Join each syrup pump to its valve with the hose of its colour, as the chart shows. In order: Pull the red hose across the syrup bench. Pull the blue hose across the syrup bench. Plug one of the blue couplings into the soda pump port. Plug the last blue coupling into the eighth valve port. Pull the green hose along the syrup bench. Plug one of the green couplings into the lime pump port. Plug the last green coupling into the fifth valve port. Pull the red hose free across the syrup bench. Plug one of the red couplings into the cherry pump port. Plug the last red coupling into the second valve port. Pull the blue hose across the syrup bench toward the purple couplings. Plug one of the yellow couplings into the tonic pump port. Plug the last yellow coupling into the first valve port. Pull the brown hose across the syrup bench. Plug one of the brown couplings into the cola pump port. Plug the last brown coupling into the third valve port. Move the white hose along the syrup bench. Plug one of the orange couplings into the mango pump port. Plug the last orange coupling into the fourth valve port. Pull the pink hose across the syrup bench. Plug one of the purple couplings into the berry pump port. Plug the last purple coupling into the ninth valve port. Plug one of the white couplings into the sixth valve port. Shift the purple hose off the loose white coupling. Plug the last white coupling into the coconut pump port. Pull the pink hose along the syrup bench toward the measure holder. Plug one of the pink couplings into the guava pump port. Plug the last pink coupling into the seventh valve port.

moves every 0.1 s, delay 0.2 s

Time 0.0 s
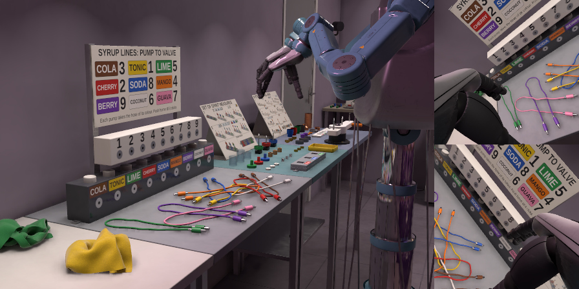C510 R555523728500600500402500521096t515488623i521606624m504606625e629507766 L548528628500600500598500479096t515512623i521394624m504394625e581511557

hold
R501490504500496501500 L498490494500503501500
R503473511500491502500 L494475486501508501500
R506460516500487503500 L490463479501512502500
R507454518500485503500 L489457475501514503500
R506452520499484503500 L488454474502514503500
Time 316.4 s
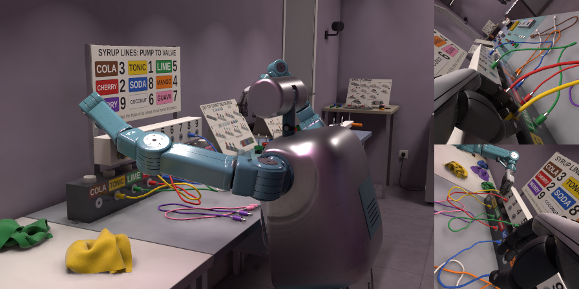C510 R532555735484598488413481455025t515527625i524566625m506567626e597571745 L424578650501597523455521413008t516464624i525442625m508440626e457563576

L497501500t501476490i496513495m497514493
L498501500t500489496i498506498m498507497
L500500499t500501500i500499500m501500500
L501498498m502499500
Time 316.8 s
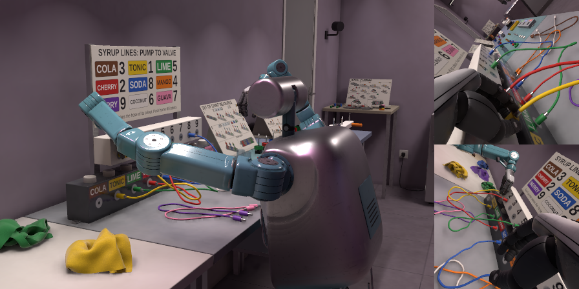C510 R532555735484598488413481455025t515527625i524566625m506567626e597571745 L424578650501597523456521413009t516465624i525441626m507440626e457563575

L505490497t501501500i500498500m501499500
L511480495t501502500i500498500m500499500
L522478493499502500500t500504500i500496500m500497500
L532483493499505500500t499506500i500494500m499495499
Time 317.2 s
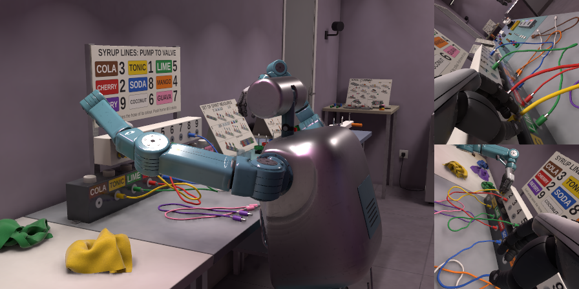C510 R532555735485598488413481455025t515527625i524566625m506567626e597571745 L427574649501597523456521413013t516467624i525439626m508438626e457562573

L541496497498508501500i499495500e498501481
L548508501497511501500e498505485
L551516505497513501500m499499500e498509491
L550519507497513501500m499500500
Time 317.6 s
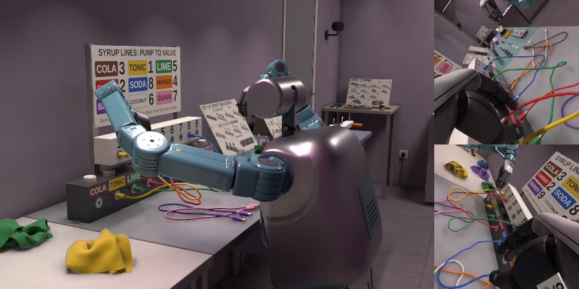C510 R532555735485598488413481455025t515527625i524566625m506567626e597571745 L443572647501598520447517417024t516472624i524433626m507433625e456562565

L548523508497513501500
L546526509497514501500
L540526509498514502500
L532523507498512502500
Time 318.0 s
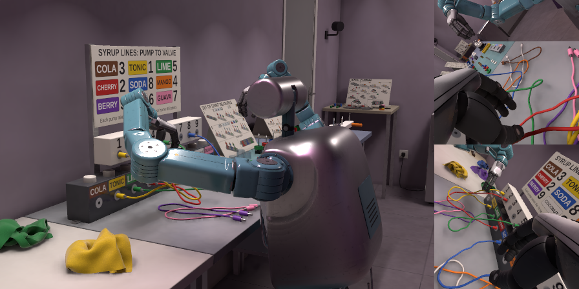C510 R532555735485598488413481455025t515527625i524566625m506567626e597571745 L464581651502599515431512428024t516472624i524433626m506433625e456567566

L519514504
L507505501
L501501500500501500500
hold
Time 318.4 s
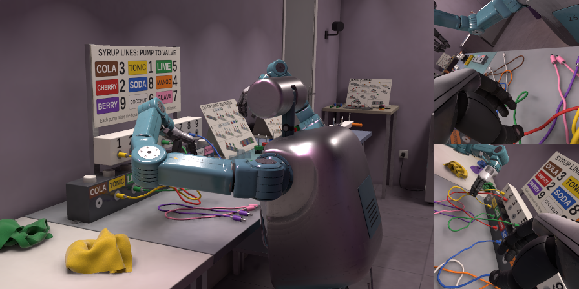C510 R532555735485598488413481455025t515527625i524566625m506567626e597571745 L473587652501599513424510436024t516472624i524433626m506433625e455570569

hold
hold
Lt499505501i499494501m500504498
Lt499516502i497482502m499516486
Lt499529501i495470500m499521470
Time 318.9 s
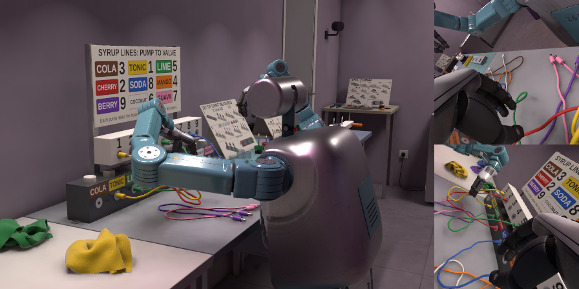C510 R532555735485598488413481455025t515527625i524566625m506567626e597571745 L473588652501599513423509437025t515473624i524432626m506434625e455570569

Lt500533498i493469497m500517459
Lt501525497i494479496m501507466
Lm501502483
Lm500501494
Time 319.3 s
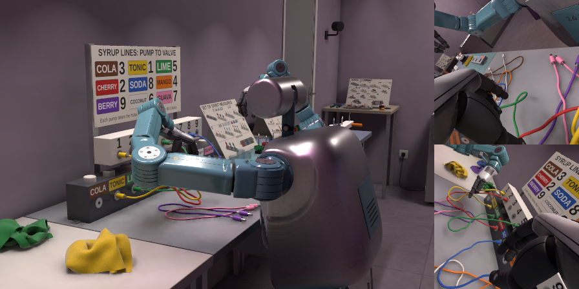C510 R532555735485598488413481455025t515527625i524566625m506567626e597571745 L473588652501599513423509437066t515508624i517397625m506456582e455570569

Lm500500497
hold
B497494500
B492484500
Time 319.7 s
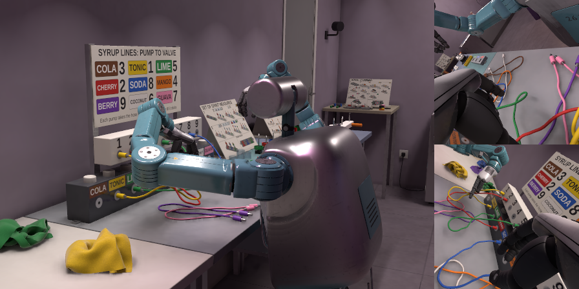C510 R532555735485598488413481455025t515527625i524566625m506567626e597571745 L473588652501599513423509437072t515512623i516394624m506457575e455570569

B487473500
B482463500
B478455500
B475449501
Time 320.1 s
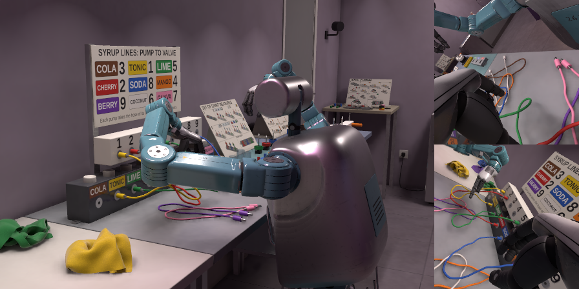C510 R541555742485598488413481455025t515527625i524566625m506567626e607571752 L482588660502599513423510437072t516513623i516394624m506456575e465570576

B474445501
B473444500
B473445500
B475447500
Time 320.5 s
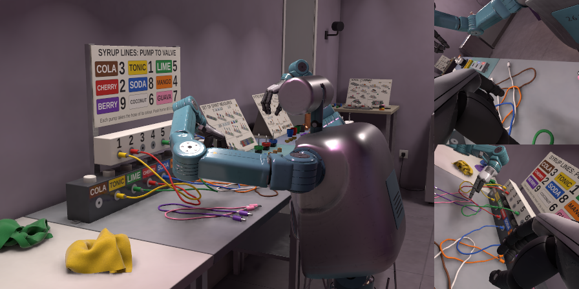C510 R562555758485598488413481455025t515527625i524566625m506567626e628571769 L504588676502599513423510437072t516513623i516394624m506456575e486570592

B477453500
B481460501
B485469501
B490479500
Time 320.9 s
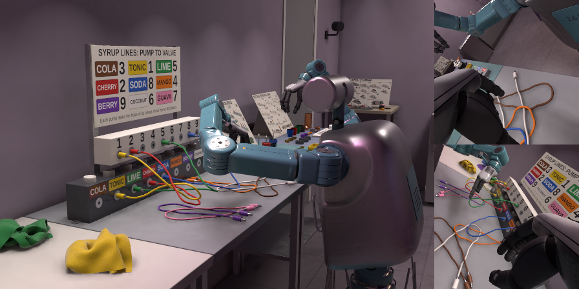C510 R583555774484598488413481455025t515527625i524566625m506567626e647571783 L524587691501599513423509436072t516513623i516394624m506456575e505570606

B495491500
hold
hold
hold
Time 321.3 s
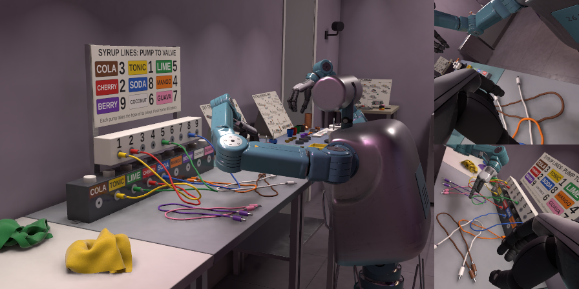C510 R586555776484598488413481455025t515527625i524566625m506567626e652571787 L528587694501599513423509436072t516513623i516394624m506456575e510570610

hold
hold
hold
R488511492501496500500t500505500i500496500m500496500 L509510502499504501500t500491501i500504501
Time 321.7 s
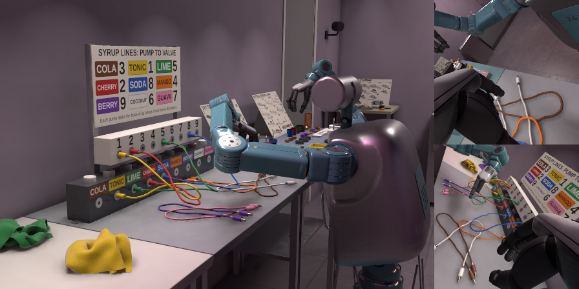C510 R586555776485598488413481455025t515527625i524566625m506567626e651571787 L527587693501599513423509436072t516513623i516394624m506456575e510570610

R476522484501492499500t500506500i500495500m500494500 L519521504499508502500t500486502i500509502
R467529478501487499500t500506500i500495500 L523531506498511502500t500485499i500511501
R464532476502483499500t500505500i500495500m500494500 L523536505498512502500t499488494i499513497
R463534474503480499500t500505500i500495500m500494500 L520537504498511503500t499489487i499512492
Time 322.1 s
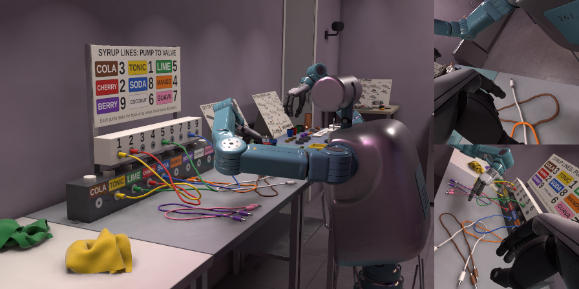C510 R577563770487598488418482445015t515532625i524562625m506562626e647574787 L534595695500599511417507444055t516500624i516403626m506456575e510574613

R463533474503479500500t500501500i500499500m500499500 L515534503499509502500t501489484i500512485e501513508
R462533474503478500500t500506498i500497499m500497498 L510529502499507502500t501490488i501511486
R463534475503477500500t500502500i500498500m500499500 L506523501499506501500t501488494i501510491
R463534475503476500500t500505498i500497499m500497499e456511492 L502514501t501490498i502510497
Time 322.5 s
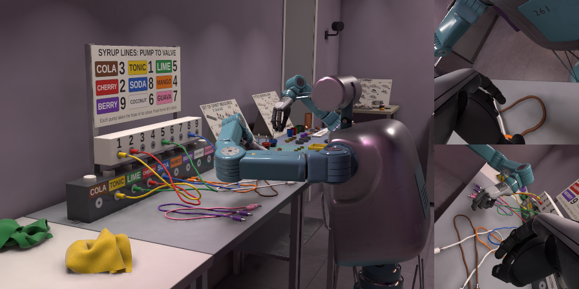C510 R562577759491599489439486422007t515536624i524558625m506558625e631579788 L540610696498600509410502456031t516485609i516421611m506456575e510580617

R463534475504476501500t501508497i499496498m500495498 L500505500500501500500t501488499i501509499
R463533474504475502500t500498500i500501500m500501500 Lt501492499
R463533473504474502500t500501500i500499500m500499500 Li501505500
R462532473504474502500t500506498i499497499m499497499 Lt500502500i500501499
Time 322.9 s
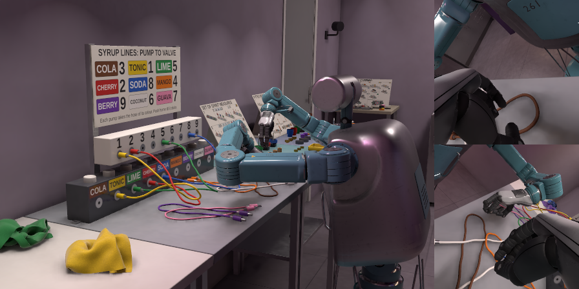C510 R546592748494599492471490405000t516542622i523555624m506554624e611584782 L541613697498600509409502459012t517471606i517432608m506456575e511582617

R463532474504475502500t501512496i499494498m499494497 Lt500504499i501506498m500500498
R465530475503475503500 Lt500503500i500502500m500500499
R468528478503476503500t500501500i500499500m501500500 Lt500498500i500500501
R475526483503479503500t500495502i500502501m501503502 Lt500494499i500504499m500500499
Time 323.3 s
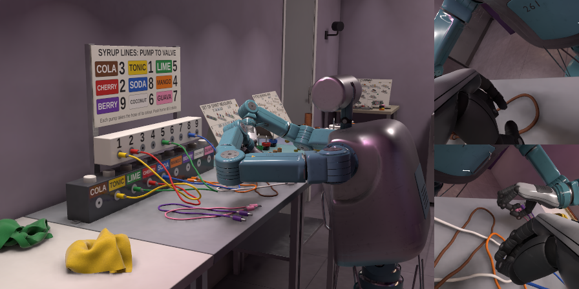C510 R530606737494600494509494401000t516545622i523553624m506552623e591587770 L541613696498600509409502459012t517473606i518436607m506457573e511582617

R483522488502483502500t500493502i500502501m501504502 Lt500499500i500501500m500500501
R492513494501490502500 Lt500499499i500503499
R497504498 Lt501494498i501506497m500500499
Lt500499501i500499501m500500501
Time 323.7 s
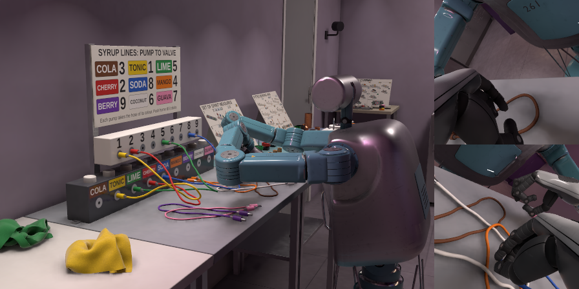C510 R522615731493600495534497406001t515539624i523555625m507556625e580587759 L541613696498600509409502459008t517470606i518438607m506457574e511582617

hold
Li499496502
hold
Lt500501500
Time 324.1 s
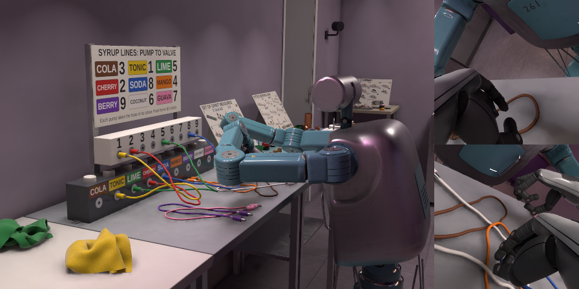C510 R522615731492600495534498406003t515538624i523555625m507556625e581587759 L541613697498600509409502459007t517469606i518437608m506457575e511582617

L499500500
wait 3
R501501500
R501504500
R502505499
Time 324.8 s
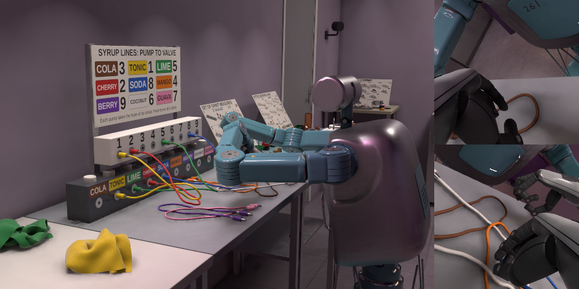C510 R522615731492600495534498406003t515538624i523555625m507556625e581587760 L541613696498600509409502459008t517469606i518437608m506457575e511582617

R502506499
R502506500
R501506500
R501505500501500500500
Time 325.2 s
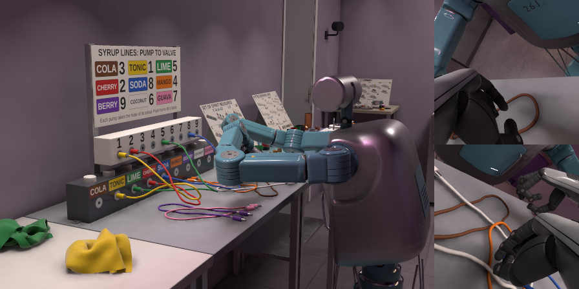C510 R523617731492600495534498406003t515538624i523555625m507556625e582589760 L541613697498600509409502459008t517469606i518437608m506457575e511582617

R501505499e502500502
R501506500e502500502
R501506500
R500506500
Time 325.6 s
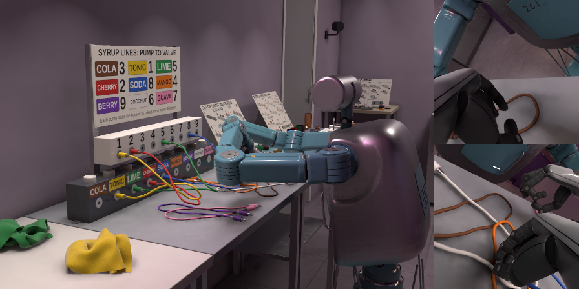C510 R524620731492600496534499406003t515538624i523555625m507556625e582589761 L541613696498600509409502459008t517469606i518437608m506457575e511582617

R500505500
R500505500
R500506500
R500506500t500499501
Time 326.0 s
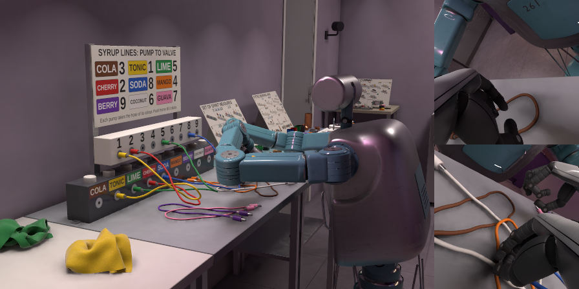C510 R524622731492600496534499406003t515538624i523555625m507556625e583591761 L541613696498600509409502459008t517469606i518437608m506457575e511582617

R500500500
Rt500498501
Rt500498501
hold
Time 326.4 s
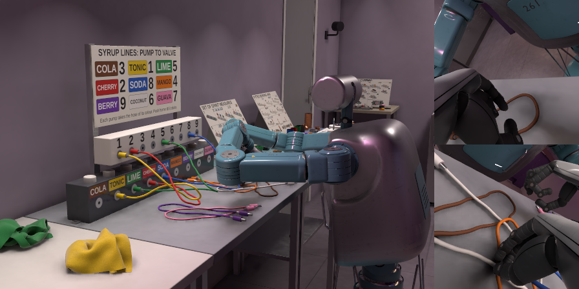C510 R524622731492600496534499406002t515539624i523555625m507556625e583591761 L541613697498600509409502459008t517469606i518437608m506457575e511582617

hold
hold
R499501500 L499515500
L499529500
